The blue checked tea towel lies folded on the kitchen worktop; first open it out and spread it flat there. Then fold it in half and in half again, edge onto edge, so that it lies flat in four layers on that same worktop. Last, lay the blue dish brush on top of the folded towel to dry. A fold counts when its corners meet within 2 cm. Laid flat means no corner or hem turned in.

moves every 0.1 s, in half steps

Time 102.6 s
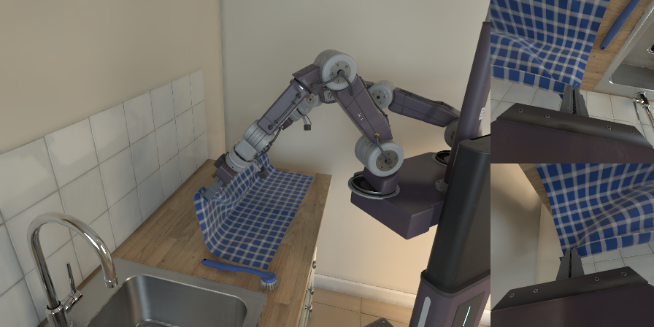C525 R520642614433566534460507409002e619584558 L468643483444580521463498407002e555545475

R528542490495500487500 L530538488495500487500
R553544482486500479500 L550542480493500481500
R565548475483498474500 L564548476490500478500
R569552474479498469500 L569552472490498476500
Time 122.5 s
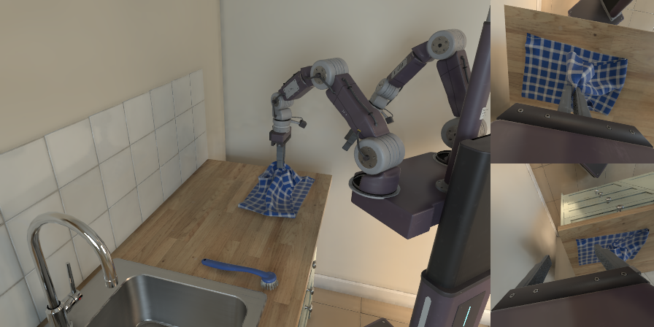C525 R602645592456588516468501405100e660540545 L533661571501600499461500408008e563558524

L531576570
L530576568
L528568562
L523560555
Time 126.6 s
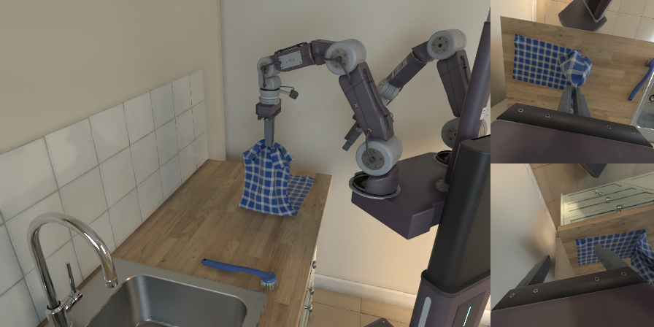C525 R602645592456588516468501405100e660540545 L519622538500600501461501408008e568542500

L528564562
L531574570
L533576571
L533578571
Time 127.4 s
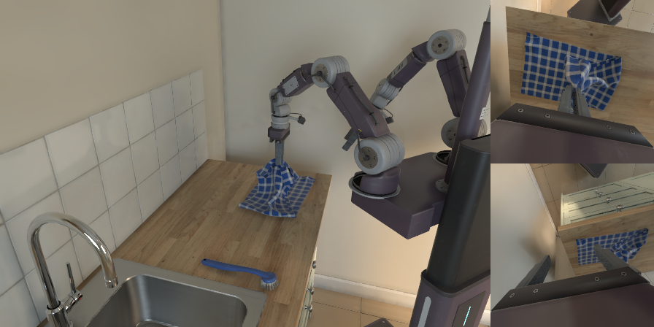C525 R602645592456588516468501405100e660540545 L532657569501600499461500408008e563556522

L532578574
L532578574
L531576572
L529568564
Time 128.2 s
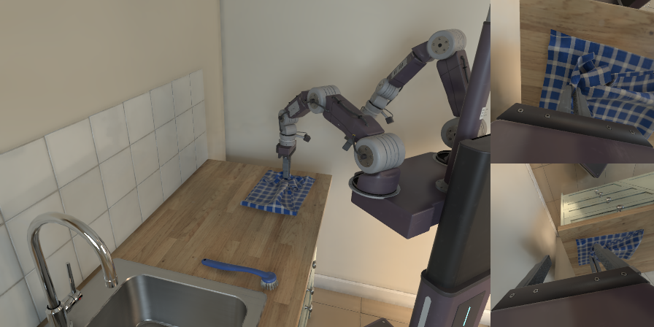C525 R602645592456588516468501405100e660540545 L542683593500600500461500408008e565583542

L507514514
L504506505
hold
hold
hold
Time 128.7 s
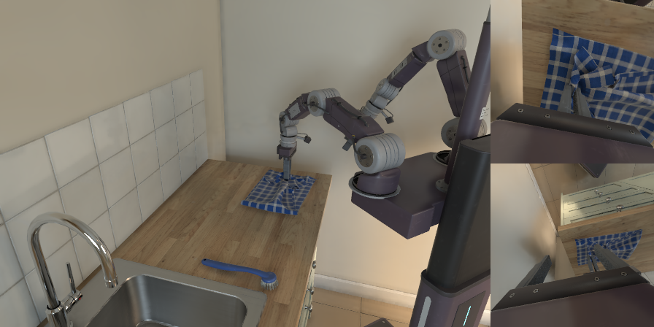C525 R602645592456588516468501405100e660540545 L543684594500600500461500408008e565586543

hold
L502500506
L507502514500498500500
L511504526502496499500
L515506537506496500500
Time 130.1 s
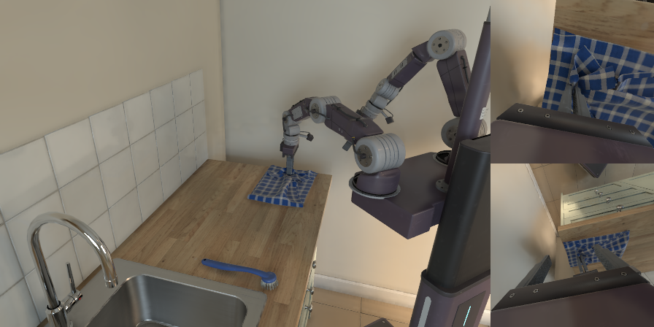C525 R602645592456588516468501405100e660540545 L547685608501599510465510407007e568593546

L504500505503500503500
L508500516508500504500
L513500531511498509500
L516500545515496512500
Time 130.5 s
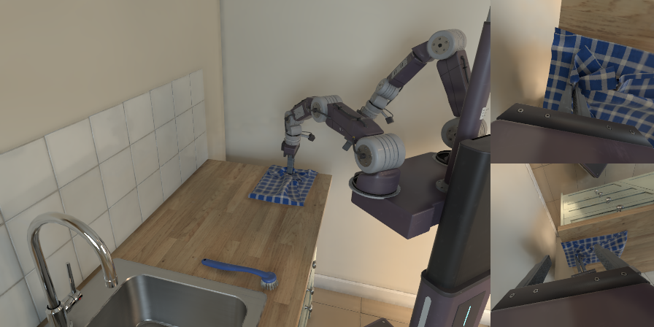C525 R602645592456588516468501405100e660540545 L548685611498599515465513407007e570592547

L519502555519496512500
L519502555521498512500
L520504550520498508500
L516504545519498506500
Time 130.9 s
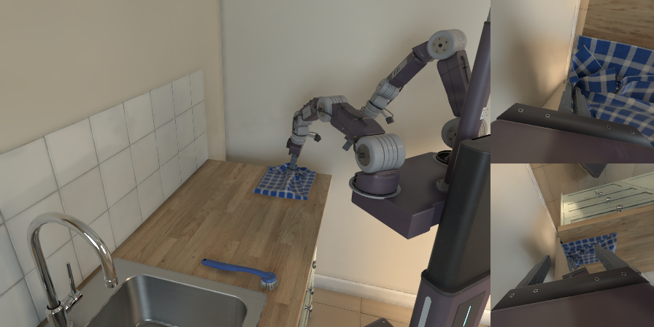C525 R602645592456588516468501405100e660540545 L552685623490596527466522409007e575593548

L511506532514498504500
L507504521510498503500
hold
hold
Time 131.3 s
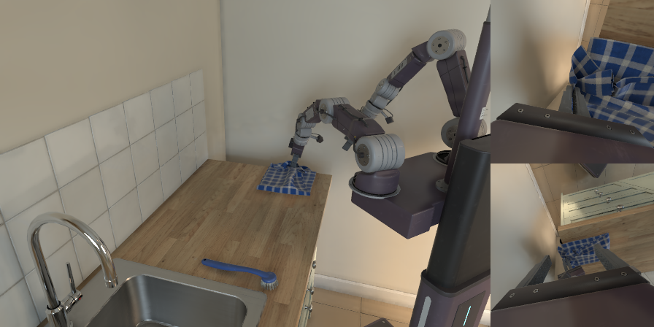C525 R602645592456588516468501405100e660540545 L554686628487593534466528410005e577595549

hold
hold
L499498498500500500495
hold
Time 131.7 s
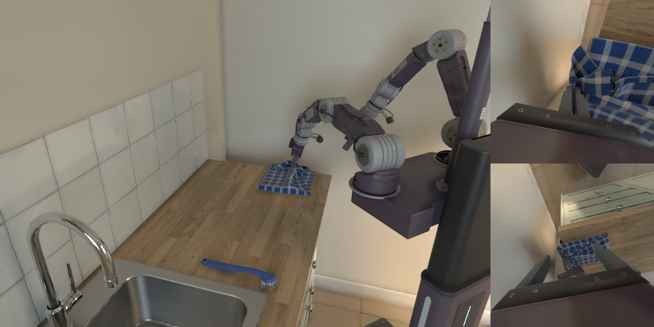C525 R602645592456588516468501405100e660540545 L554686628487593534466528410003e576595549

L501500497
L501500497500500500505
L502498499
L502496499500500500517
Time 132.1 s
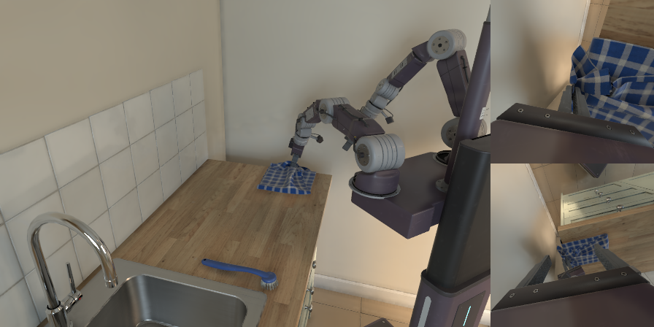C525 R602645592456588516468501405100e660540545 L554686628487593534466528410007e576595549

L503494501
L503494501500500500517
L501490502
L502484499501496497506
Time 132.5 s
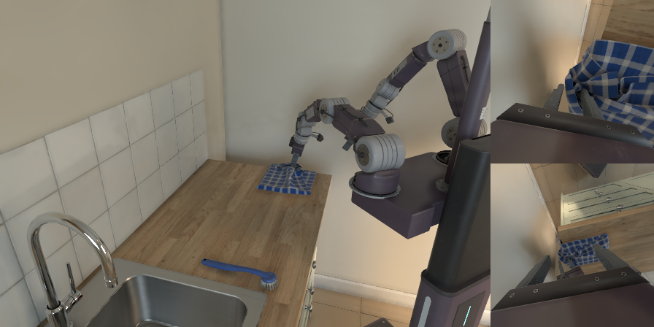C525 R602645592456588516468501405100e660540545 L554685629487593534466528410040e577595549

L501464496501488491500
L499446490500482487503
L495440480497476486500
L494448470495470485507
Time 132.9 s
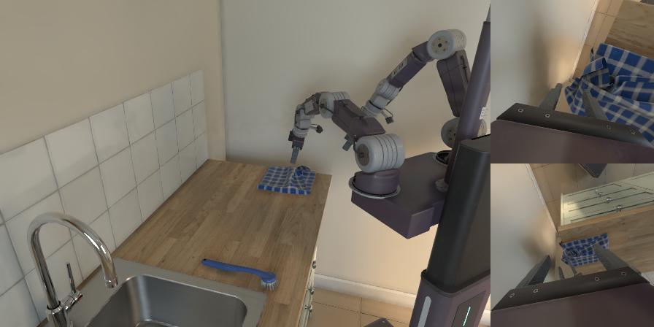C525 R602645592456588516468501405100e660540545 L554675627491594532480530407049e576588547

L489470462492466488500
L485486457488466489508
L484494455486466490500
L485496452486466490507
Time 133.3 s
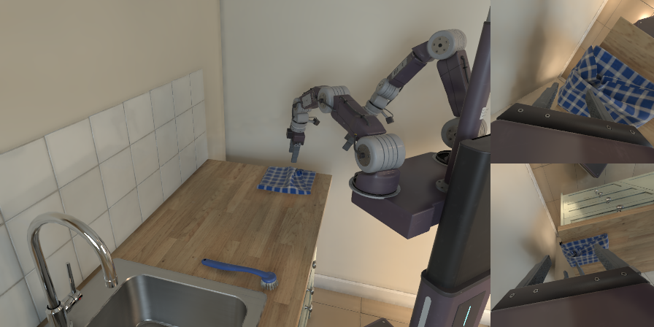C525 R602645592456588516468501405100e660540545 L551671619492597523506524403064e574584546

L485498452486466490500
L485498452487468492508
L485496452487468492500
L485496452486466490507
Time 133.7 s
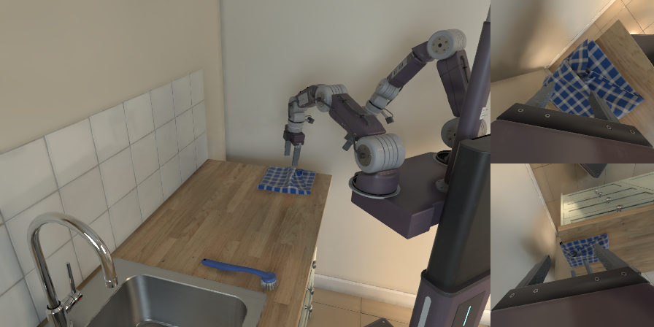C525 R602645592456588516468501405100e660540545 L548671611494599513528514405079e571582544

L485498452486466490500
L486498454487466492506
L486500454489466493500
L489502455492466494504
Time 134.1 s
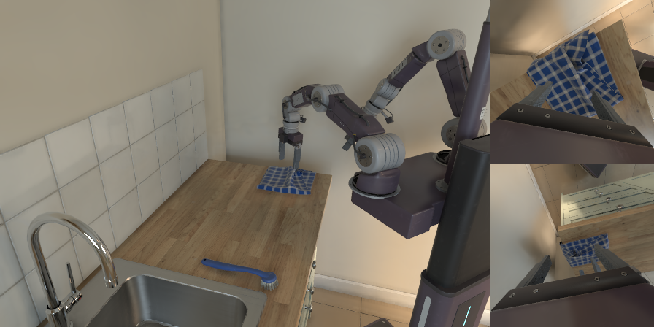C525 R602645592456588516468501405100e660540545 L544671600499600502554502416092e568582543

L489504455497464497500
L487506458500464500505
L489508457500462500500
L487508458498462501504
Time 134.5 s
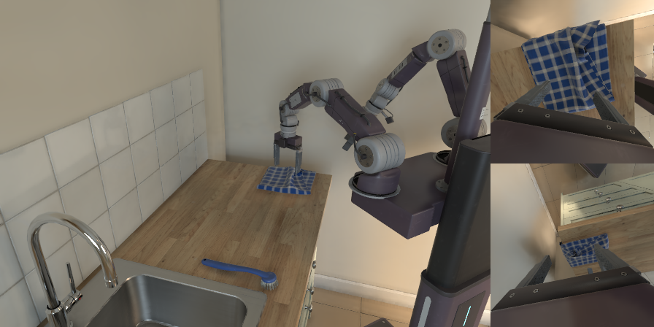C525 R602645592456588516468501405100e660540545 L541673591500600501575500434101e566576539

L488508460498464501500
L488508460500464500504
L488508460500464500500
L489506463500468500500
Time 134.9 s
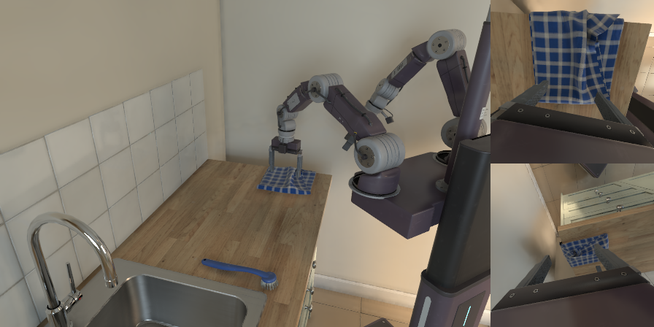C525 R602645592456588516468501405100e660540545 L539675583500600501590500456109e564571536

L493504473500476500500
L496502482500486500500
L501500491498494501500
hold
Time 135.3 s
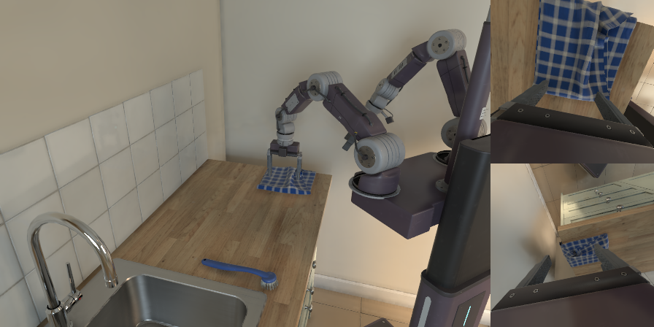C525 R602645592456588516468501405100e660540545 L537676579500600500595500468109e563570534

L502498499
hold
hold
L501502496
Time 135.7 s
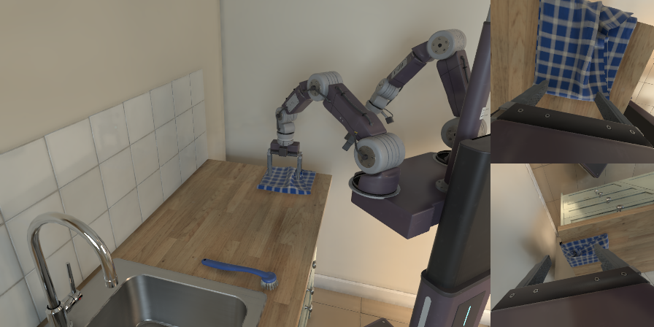C525 R602645592456588516468501405100e660540545 L537676579500600500595500468109e563570534

L501508491500500500492
L499518485
L500528481500500500491
L500534481
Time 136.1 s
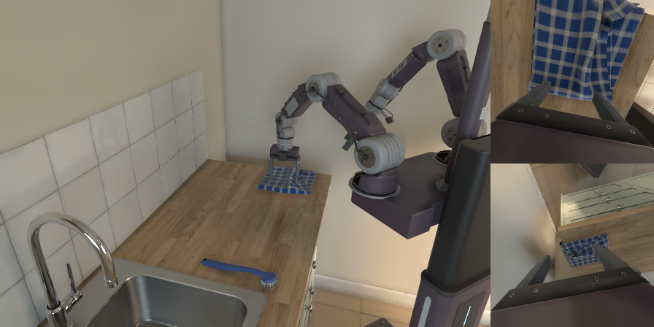C525 R602645592456588516468501405100e660540545 L537681576500600500595500468098e562571534

L499534485
L501530491
L501526496
L501520497
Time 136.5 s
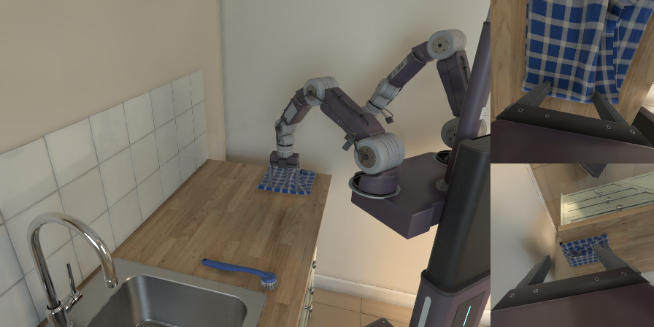C525 R602645592456588516468501405100e660540545 L537687575500600500595500468098e561574535

L502516499
L502510499
L501508497
L501510497
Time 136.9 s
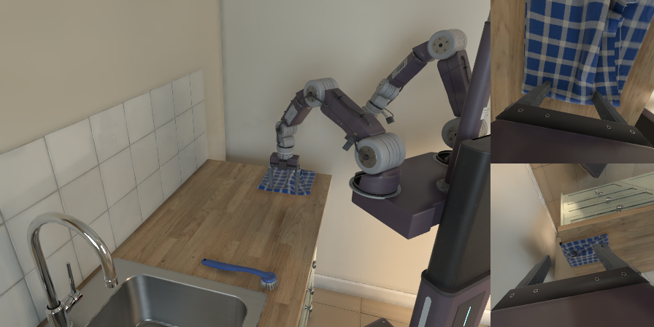C525 R602645592456588516468501405100e660540545 L537688575499600500595501468098e560575536

hold
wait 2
L504508505
L507508514
L513510531
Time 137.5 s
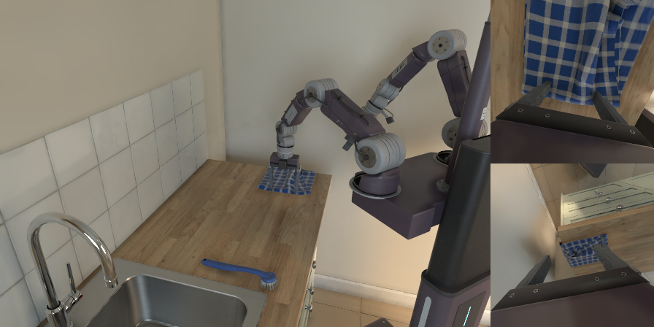C525 R602645592456588516468501405100e660540545 L537688576499600500595501468098e561576537

L518508545
L521508554
L522510558
L523510560
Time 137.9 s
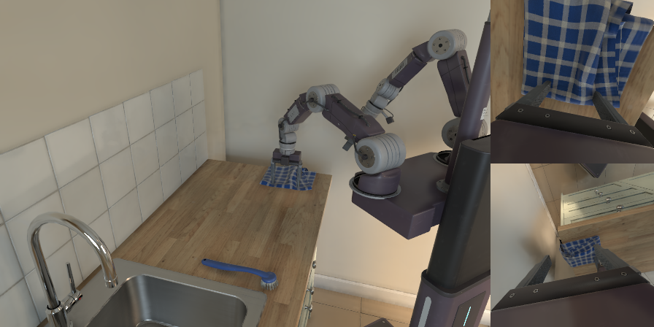C525 R602645592456588516468501405100e660540545 L541688587499600499595501468098e564583541

L523508560
L523508560506500498500
L521508560509500497500
L524508562514500493500
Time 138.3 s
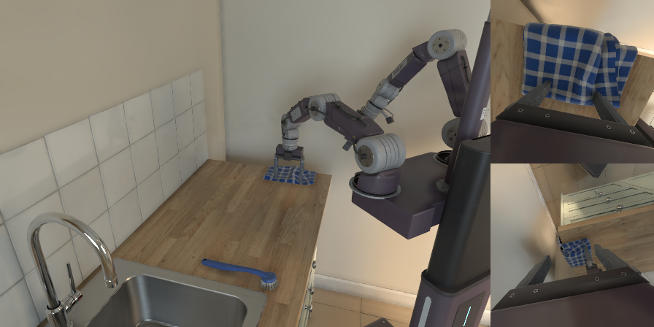C525 R602645592456588516468501405100e660540545 L545688599500600502595501468098e567592545

L524508564520500491500
L524508562525500491500
L522508556525500491500
L517508543520500491500
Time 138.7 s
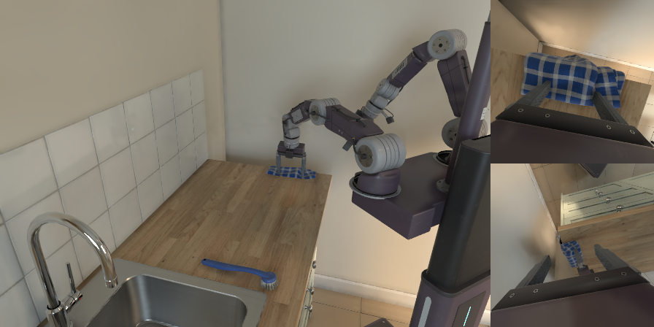C525 R602645592456588516468501405100e660540545 L549688612504598517595501468098e567595546

L511508530514500493500
hold
L504510505
hold
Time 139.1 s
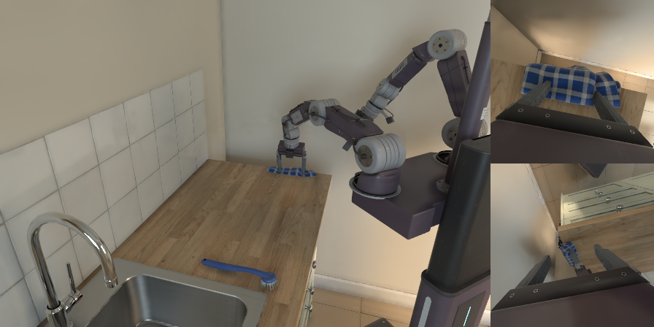C525 R602645592456588516468501405100e660540545 L550688616507597523595501468098e567595546

hold
hold
hold
hold
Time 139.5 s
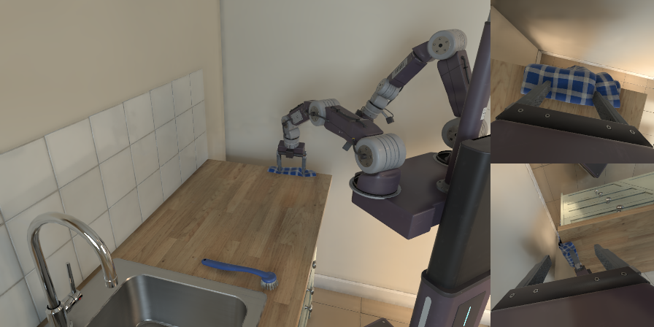C525 R602645592456588516468501405100e660540545 L550688616507597523595501468098e567596546

hold
hold
L504510499
hold
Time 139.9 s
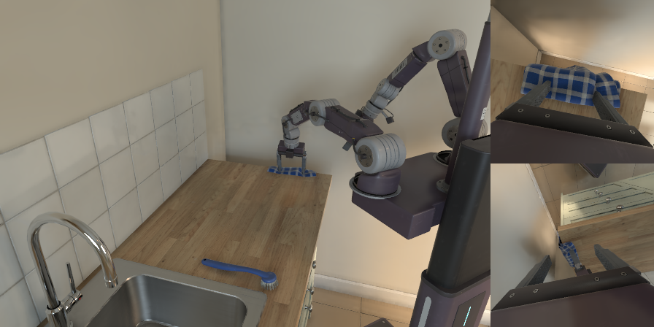C525 R602645592456588516468501405100e660540545 L550688616507597523595501468098e567595546

hold
hold
hold
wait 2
L500510489496500499500
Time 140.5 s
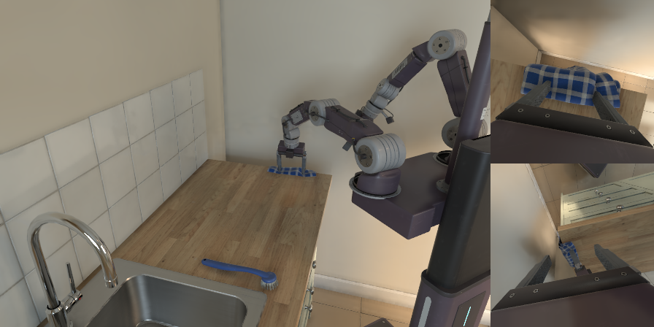C525 R602645592456588516468501405100e660540545 L550688616507597523595501468098e567595546

L496510476490500501500
L488512453480500505500
L480512431473502507500
L477512417471500508500
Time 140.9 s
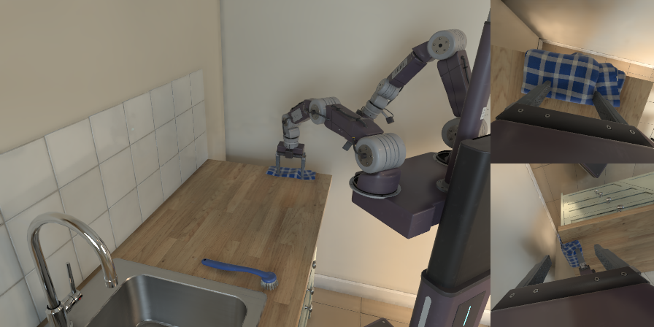C525 R603645592456588516468501405100e660540545 L547688607502599510595501467098e567594546

L474512414475500507500
L474510414484500503500
L475510416490500501500
L475510416
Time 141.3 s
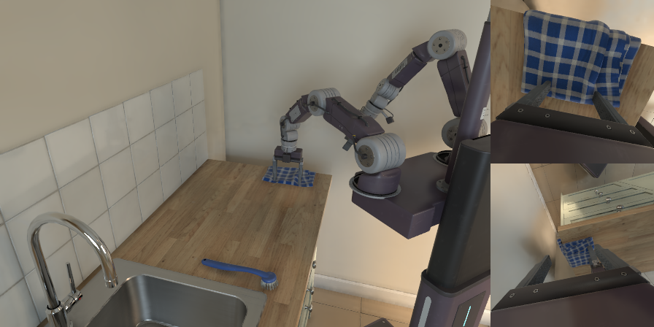C525 R602645592456588516468501405100e660540545 L542688591500600501595501468098e565585543

L476510417
L477510421
L479510427
L484510442
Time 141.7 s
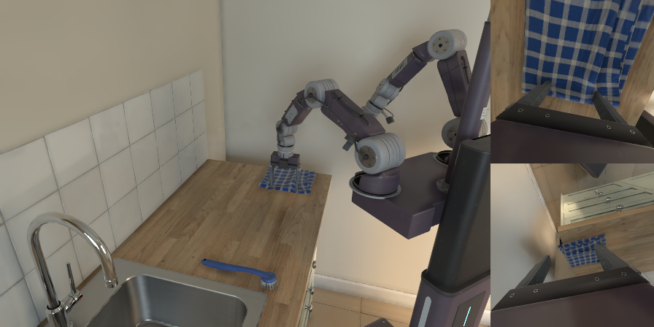C525 R602645592456588516468501405100e660540545 L537688577500600501595501468098e561577537

L490508459
L495508474
hold
hold
